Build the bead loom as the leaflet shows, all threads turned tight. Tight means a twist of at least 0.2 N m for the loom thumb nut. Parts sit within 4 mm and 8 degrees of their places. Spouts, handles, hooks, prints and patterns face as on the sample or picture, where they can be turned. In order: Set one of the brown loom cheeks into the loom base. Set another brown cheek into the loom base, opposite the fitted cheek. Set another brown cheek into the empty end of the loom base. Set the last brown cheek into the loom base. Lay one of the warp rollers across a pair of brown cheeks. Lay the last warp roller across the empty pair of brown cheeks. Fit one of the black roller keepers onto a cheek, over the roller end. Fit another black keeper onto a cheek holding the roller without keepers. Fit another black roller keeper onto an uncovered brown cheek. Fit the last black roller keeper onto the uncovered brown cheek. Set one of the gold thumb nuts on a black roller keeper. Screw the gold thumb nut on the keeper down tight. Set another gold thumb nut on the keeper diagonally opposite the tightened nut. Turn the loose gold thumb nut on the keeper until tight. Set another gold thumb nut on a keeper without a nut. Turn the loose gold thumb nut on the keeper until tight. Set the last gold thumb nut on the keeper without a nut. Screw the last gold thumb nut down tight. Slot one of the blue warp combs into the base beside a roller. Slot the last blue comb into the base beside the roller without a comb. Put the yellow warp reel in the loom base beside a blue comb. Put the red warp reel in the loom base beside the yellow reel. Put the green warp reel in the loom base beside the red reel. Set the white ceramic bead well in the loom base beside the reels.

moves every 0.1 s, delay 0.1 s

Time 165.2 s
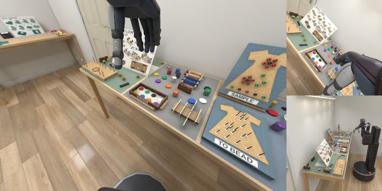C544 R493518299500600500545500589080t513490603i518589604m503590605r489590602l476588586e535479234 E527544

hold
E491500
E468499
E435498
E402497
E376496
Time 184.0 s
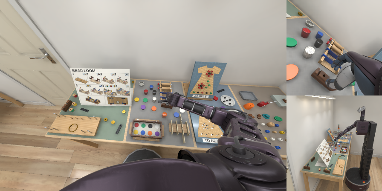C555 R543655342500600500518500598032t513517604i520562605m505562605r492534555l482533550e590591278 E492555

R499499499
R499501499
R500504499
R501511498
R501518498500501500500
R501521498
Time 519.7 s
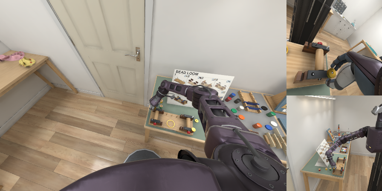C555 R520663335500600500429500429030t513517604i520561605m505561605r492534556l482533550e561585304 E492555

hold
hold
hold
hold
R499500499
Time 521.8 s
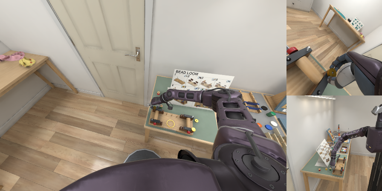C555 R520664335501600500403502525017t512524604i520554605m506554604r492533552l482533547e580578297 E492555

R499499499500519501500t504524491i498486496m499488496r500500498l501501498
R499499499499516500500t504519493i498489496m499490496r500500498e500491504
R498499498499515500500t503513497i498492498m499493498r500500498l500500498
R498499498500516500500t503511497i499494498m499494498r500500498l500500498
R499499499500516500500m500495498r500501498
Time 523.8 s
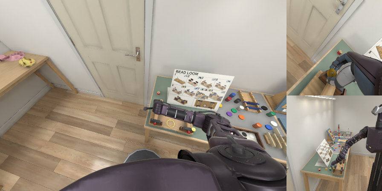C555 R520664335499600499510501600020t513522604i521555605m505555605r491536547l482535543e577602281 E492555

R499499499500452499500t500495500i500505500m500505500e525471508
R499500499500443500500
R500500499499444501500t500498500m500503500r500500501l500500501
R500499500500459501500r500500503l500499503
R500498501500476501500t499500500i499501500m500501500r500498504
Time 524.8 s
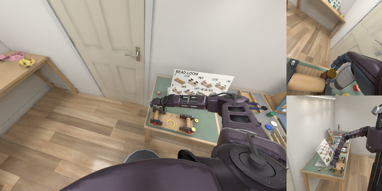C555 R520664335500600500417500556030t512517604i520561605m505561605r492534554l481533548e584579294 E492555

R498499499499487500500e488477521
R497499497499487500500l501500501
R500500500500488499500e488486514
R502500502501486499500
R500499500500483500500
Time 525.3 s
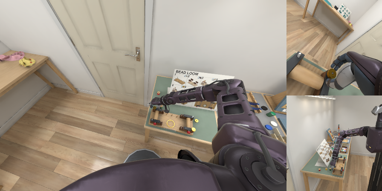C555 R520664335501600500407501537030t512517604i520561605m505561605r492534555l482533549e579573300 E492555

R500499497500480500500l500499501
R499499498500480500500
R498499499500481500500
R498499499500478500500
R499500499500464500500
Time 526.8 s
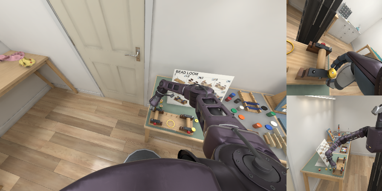C555 R520664335501600500430500428028t513519604i520559605m505559605r492534555l482532550e560584305 E492555

R500500499500507500500t500504500i500495500m500495500
R500500499501512500500t500504500i500496500m500496500
R499500499501521500500t501505499i500497499m500497499e520496494
R499500499500531500500t502517495i499491497m500492496r500500498l500501498
R500500499500541500500t504527489i498487495m499487494l501500498
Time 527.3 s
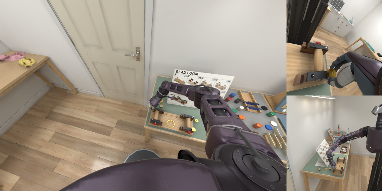C555 R520664335501600500413501451019t512523604i520555605m505555605r492534555l482533550e568583302 E492555

R500499499500548500500t504528488i498487495r500500497l501500498
R500499499500549500500t505527489i498486495m500487494l501500498e532488486
R499499499500546500500i498485495m500488495r500500498
R498499498501537500500t505524490r500500498l500500498
R498499498501526501500t505523491i498486495m500489495r500500498l500500498e502478509
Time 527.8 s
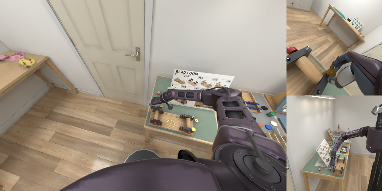C555 R520664335502600500403502525017t511525604i521555605m504553604r492534552l483533547e580577298 E492555

R498499498500517501500t505521492i498487496m500491496r500500498e497482510
R497499497499513501500t505519494i498489497m500492497r500500498l500501498e504501497
R497499497499513500500t505518494i497490497r500501498e511517484
R499499498500514500500t506517495i498492498m500493498
R499499499501515499500t506516495i498492498m500494498r500501499l500501499
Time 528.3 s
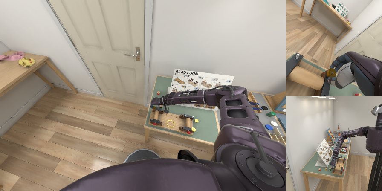C555 R520664334500600499413500549018t511523604i520554605m504554605r492534549l482534544e583578295 E492555

R499499499501516499500t506515496r500501499
R498500499500527499500l500501499
R499500499500540499500
R499499499500550500500i499492498m501495498r499501499
R500499499501554500500e486536478
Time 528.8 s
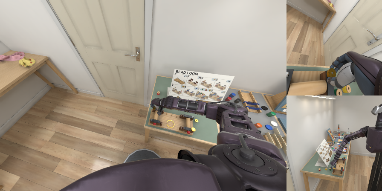C555 R520664334500600498450502587018t512523604i520554605m505553605r492535547l482535543e584593283 E492555

R499499500501554500500
R498499500501553499500
R499499500500538499500
R499499500500518499500
Rt505514496i498493498
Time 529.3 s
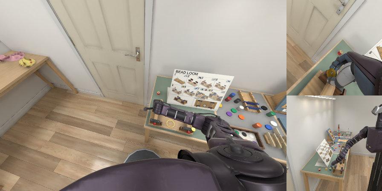C555 R520664335499600499517501598019t512522604i520554606m505554605r491536547l482535543e575605279 E492555

Rm500495498
hold
R499500500500498500500t502509498i499496499m500497499
R498500500500493499500t500502500i500499500m500499500
R499500500500482499500t499498500i501502500m500502500
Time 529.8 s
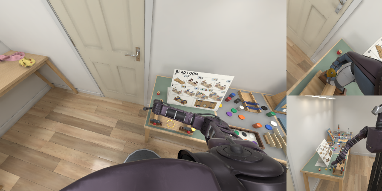C555 R520664335499600500514500599020t513522605i520555606m505554605r491536547l482535543e575604279 E492555

R499500500500464499500t500497500i501504500m500504500e523478506
R500500500499449500500t500495500i500507500m500506500r500499501l500500501
R500500499499441500500i500505500m500506500r500498503l500500502
R501500499500446500500t500499500m500503500r500499505l501498504
R501499500501460501500l500499503
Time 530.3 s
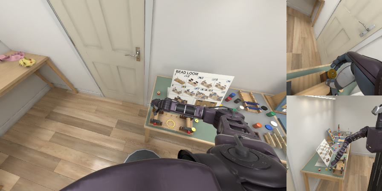C555 R520664334501600499439501579032t512517605i520561606m505561605r491534550l482535545e585590285 E492555

R500499501500473500500r500500502l501498504
R500499500499479500500r500500502l500499503e496475522
R499499499499480500500i500499500l501499502
R500500500500481500500r500500502l500500502
R500500500500481500500
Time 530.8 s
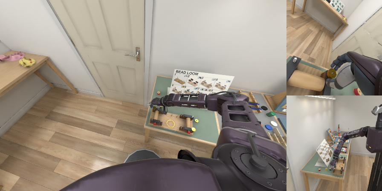C555 R520664334500600499412501548030t512518605i520561606m505561605r491534554l482533549e583578295 E492555

R500499501500481499500r500500502
R499499500500480499500
R498499497500480500500
R499499497500480501500
R500499498500479500500
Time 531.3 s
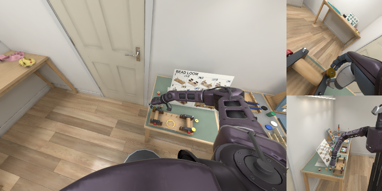C555 R520664335501600500401501517030t512518605i520560606m505561605r491534555l482533550e580579297 E492555

R499500499500473500500
R499500500500459500500e475510511
R498500499500447500500
R498499500500441500500
R499499499500451500500
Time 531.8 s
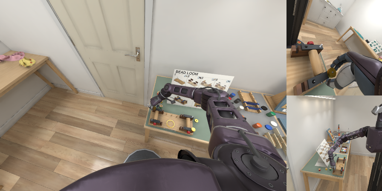C555 R520664335500600500415500447030t512518605i520560606m505561605r491534555l482533550e566584302 E492555

R499499499500472500500
hold
hold
hold
R499499500500501499500t500506500i500494500m500495500
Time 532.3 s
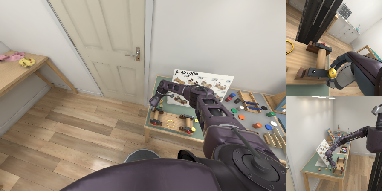C555 R520664335500600500431500428030t512518605i520560606m505561605r491534555l482533550e560585305 E492555

R499499500500503499500
R499500499500507499500t500506500i500494500m500495500e506497500
R500500499501512500500t500503499i499497499m500499499
R500500500501521500500t502514496i498492498m500494498r500500498l501500498
R500500500500531500500t503524491i498487495m499489495
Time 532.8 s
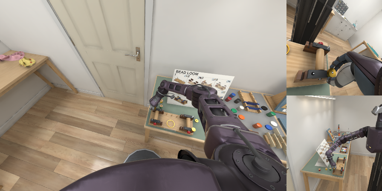C555 R520664335501600500420501441020t512524604i520556606m505557605r491534555l482533550e565584303 E492555

R500499499500541500500t504526489i498484494m499487494r500500498e534495485
R499499499500547500500i498483495m499487495r500500498l501500498
R499499500501548500500t504525490i497484495r500500498
R499499500501546500500t504524491m500488496r500500498l501500498e523484493
R499499500501538501500t504522491i496486495m501490496r500500498l500500498
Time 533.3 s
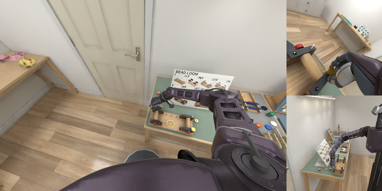C555 R520664335502600500401502512017t512525604i521555606m504555605r491534552l483533547e579580297 E492555

R499499500500527501500t503519493i497488496m501492497r500500498l500500498
R499499500500518501500t503516495i498490497m500494498r500500498l500500498
R498499499499515500500t502514496i498491497r500501498e501494502
R498499499499514500500t502513496m500495498r500501498l500501498
R499500500500515500500t502512497i498492498m500496499r500501498
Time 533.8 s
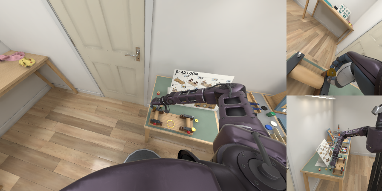C555 R520664334500600499411501546018t512524604i520555605m505555605r492535549l482533544e582575298 E492555

R499499500501515500500i499493498
R499499500500518500500t503515495i499492497m500495498r500501499l500501499
R499500499500529499500t503516495i499491497
R499500500500542499500i498492498r500501499
R500499501501551500500t505518494i498491497m500493497l500501500
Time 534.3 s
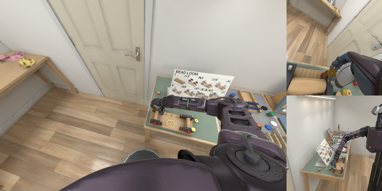C555 R520664334501600498439502579018t511524604i521554605m505555605r492536547l482535543e585589285 E492555

R500499501501553500500t505520493i498490497
R499499501501554500500e476532488
R499499501501550499500
R499499500501533499500
hold
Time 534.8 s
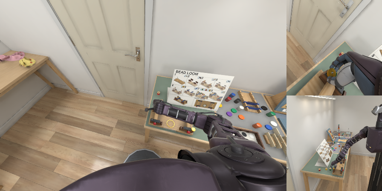C555 R520664335500600499516501599018t512524604i521555605m505554605r492536547l482535543e575604279 E492555

R499499500500503500500t503519494
hold
hold
R499499500500494500500t501509498i499495499m500497499
R499499500500486500500t500501500i500501500m500499500
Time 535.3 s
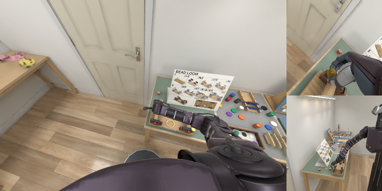C555 R520664335499600499516501599018t512523604i521555605m505554605r492536547l482535543e575604279 E492555

R499500499500472500500t500498500i500502500m500502500
R498500499500459500500t500497500i500504500m500504500
R499500499500451500500t500496500i500506500m500506500r500500501l500500501e524469512
R499500499500450500500t500496500i499505500m500506500r500497503l501497503
R499500499499452500500t500498500i499502500m500503500r500498505l500499503
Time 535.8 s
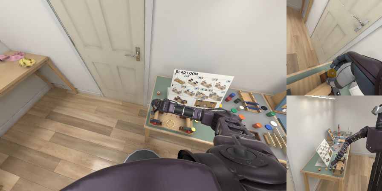C555 R520664335500600499451501587029t512519605i521561606m505561605r492535548l482535544e584593283 E492555

R499500498499454500500r500499503l501499505
R500499500500464501500m500499500r500500502l500499504
R500499501500474501500r500500502e490465531
R500499500500480500500l500500501e487470527
R501499500500482499500r500500502l500500501
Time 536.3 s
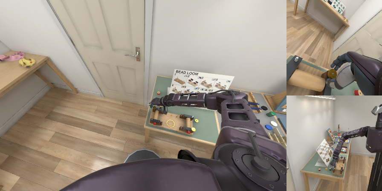C555 R520664335500600499411501546030t512518605i520561606m505561605r492534553l482533549e582576297 E492555

R500499500500483499500r500500502
R499499499500478500500
R499500498500467500500r500500502
R499499498500463501500
R498498498500475501500
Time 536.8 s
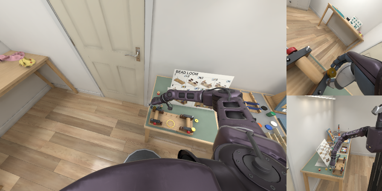C555 R520664335501600500400501502030t512518605i520561606m505561605r492534555l482533550e578581297 E492555

R498499499500490501500
hold
hold
hold
hold
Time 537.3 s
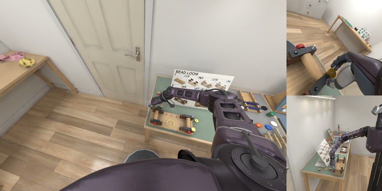C555 R520664335500600500400500493030t512518605i520561606m505561605r492534556l482533550e577582297 E492555

R499499499500501499500t500505500i500494500m500496500
R499499499500503499500
R499500499500507500500t500505500i500494500m500496500
R499500499500512500500t500502500i500496500m500496501
R500500499500521499500t501505499i500497499m500499500
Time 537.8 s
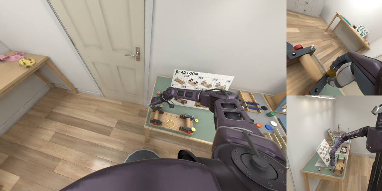C555 R520664335500600499400500503022t512521605i520555606m505556605r492534556l482533550e579582297 E492555

R500500500500529499500t502514496i499493498m500496498r500500498l501500499
R500500500501528500500t503521493i498490496m500492496l501500498
R499499499500524501500t502519494r500500497e504486504
R498499499500520501500t502519494i498488496m500491497l501500498
R498499499499519500500t502520493i498487496m500490496r500500498l501500498
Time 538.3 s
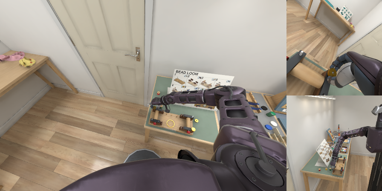C555 R520664335501600499410501544018t512524604i520554605m505555605r492534553l483533548e582576297 E492555

R498499499500520500500t503520493r500500498
R498499499500528500500t504519494i498490497m500492497r500500498l500500498
R499499499500539499500t505520493m499491497r500500498l500500498
R500499500501548499500t506521492i498490497r500500498
R500499500501553500500t506519493i498490497r500500498l500501499
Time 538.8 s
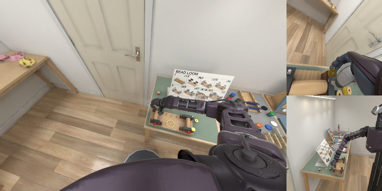C555 R520664334501600498446502584017t511524604i521553605m505555605r492533550l483533545e584591284 E492555

R500499500501554500500t506518494i498490497m500492497l500501499
R500499500501554500500t505516495i498490497r500501498e472531490
R500499500501543499500t504516495m500493497l500501499
R500499500500524499500t503515495i498491497
Rm500494497r499501499
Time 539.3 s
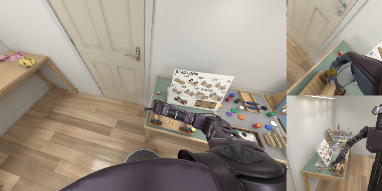C555 R520664335499600499518501598018t513524604i521554605m505555605r492534548l482534543e575605279 E492555

R500499499t503515496l500501499
Rt503516495
Rt502513497i498492498m500495499r500501500
R499498499500497500500t500505499i499497500m500498500r501500500
R499498499500493500500t500499500i500501500m500501500l500499501
R500498499500488499500t500497500i500503500m500503500r500499500
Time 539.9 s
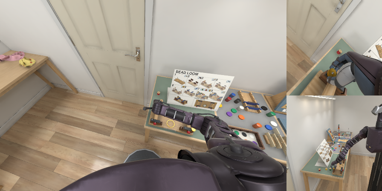C555 R520664335499600499516501599019t513523605i520555606m505555605r492535547l482535542e575604279 E492555

R500498499500481499500t500495499i500505499m500505499
R499499499500465500500t500496500
R499500499500450500500i500504500m500502500r500500501l501500501e526469511
R499500499499442500500i500502500r500500505l501498502
R499500499499443501500m501500501r500500504l500499504
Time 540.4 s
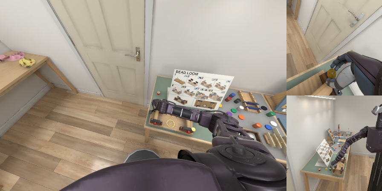C555 R520664335501600499461501592030t513518604i520561605m505560605r492534548l482534544e584593283 E492555

R499499500500455501500m501501500l500499503
R500498501500470501500r500500502l500500502
R499499499500478501500l500500501
R500499499500480500500r500500502l500500501
R501499500500480499500l500500501
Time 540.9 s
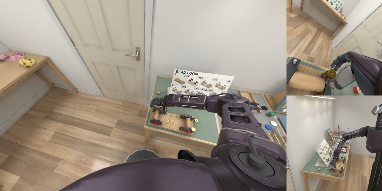C555 R520664334500600499414501551031t513517605i520561605m506561605r492534553l482533547e583578295 E492555

R500499501500478499500r500500502l500500501
R499499500500472500500l501500501e496516495
R498500498499465501500l501500501e494528489
R499499497499460501500r500500501l500500501
R498499498500453500500l500500501
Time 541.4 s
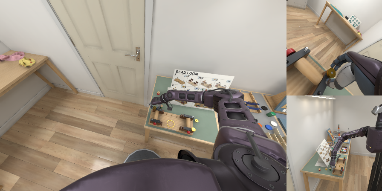C555 R520664335501600499400501505031t513517605i520561605m506561605r492534555l482533549e578583296 E492555

R498499499501449500500
R498499500500464501500
R499499500500484500500
hold
hold
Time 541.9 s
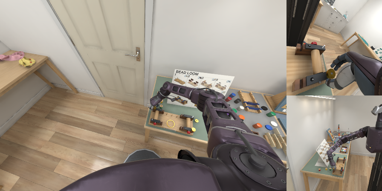C555 R520663335500600500413500451031t513517605i520561605m506561605r492534555l482533550e569586300 E492555

hold
hold
Rt500505500i500495500m500496500
hold
Rt500505500i500495500m500496500
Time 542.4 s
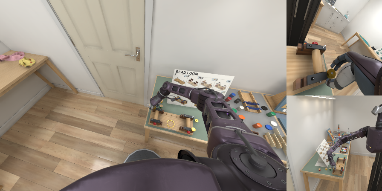C555 R520663335501600500413501451026t513520605i520559605m506559605r492534555l482533550e568586300 E492555

Rt500505500i499495500m500496500
Rt500499500i499495500m500496500
Rt500501500i500499500m499500500
Rt501514496i499494498m499496498r500500499l500500499
Rt502526491i498489496m499491496r500500497l500500498
Rt503532486i498485494m500486494l501500498
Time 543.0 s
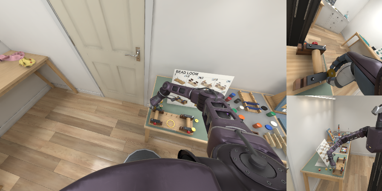C555 R520663335501600500413501451018t513524604i520555605m505555604r492534554l482533549e568586300 E492555

Ri498484494l501501498
Ri498483493m500486494r500500498l501501498
Ri497483494r500500498l500500498
Rr500500498l500500498
hold
Rt503530486r500500498l500500498
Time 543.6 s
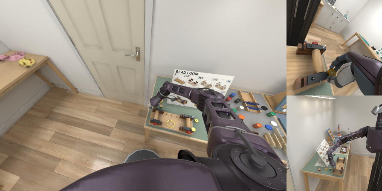C555 R520663335501600500413501451017t513524604i521554605m505555604r492534550l482533545e568586300 E492555

hold
R499500499500501500500
R499501499500502500500r499501498l500501499
R499501499500504500500
R499502499500505500500
R499503499500505500500
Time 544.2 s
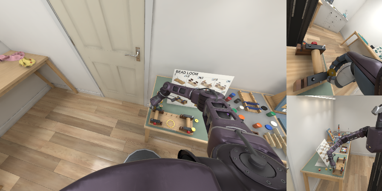C555 R520664335500600500410500455017t512524604i521554605m505555604r491535548l482534543e569586300 E492555

R499503499500506500500
R499503499500511499500
R499503499500519499500
R499503499500525500500e518496491
R499503499500528500500
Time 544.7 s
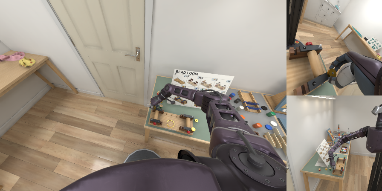C555 R520664335501600500402501478016t509524604i521552605m505555604r491535548l482534543e574585297 E492555

R499503500500526500500t508531486r500501499l500501499
R499503500500522500500
R499503500500518500500
R499503500500517500500t510531486
R499503500500517499500
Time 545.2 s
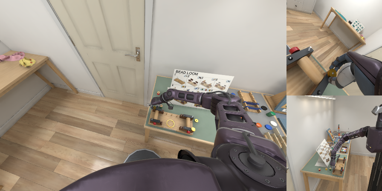C555 R520664335500600499401500515016t509524604i521552605m505555604r491536547l482535542e580583295 E492555

R499503500500517499500
R499503500500516500500
R500503500500517500500t511531486e502491504
R500503500500517500500
R499503500500517500500
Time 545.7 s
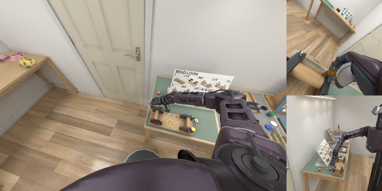C555 R520664335501600499409501542016t510524604i521552605m505555604r491536547l482535542e582579296 E492555

R499503499500516500500
R499503499500517500500
R499503500500517499500
R500503500500517499500
R500503500500514500500t512531485
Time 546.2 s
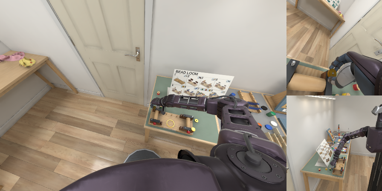C555 R520664335500600499424501565016t510524604i521552605m505555604r491536547l482535542e585586289 E492555

R500503500500510500500
R500503500500506500500
R500503500500505499500i496484493
R500503500500504499500
R500502500500504499500
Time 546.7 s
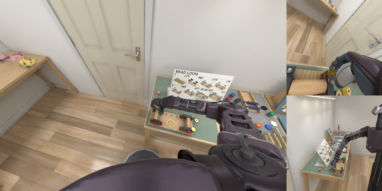C555 R520664335500600499432501573016t510524604i521552605m505555604r491536547l482535542e585589286 E492555

R500502500500504500500
R500503500500504500500t513532485
R500503500500504500500
R500503500500504499500
R500503500500504499500
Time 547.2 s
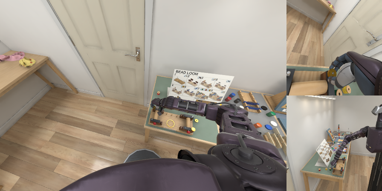C555 R520664335500600500436500577016t511524604i521552605m505555604r491536547l482535542e585590285 E492555

R500502500500505499500
R500502500500504500500
Rt514532484
hold
hold
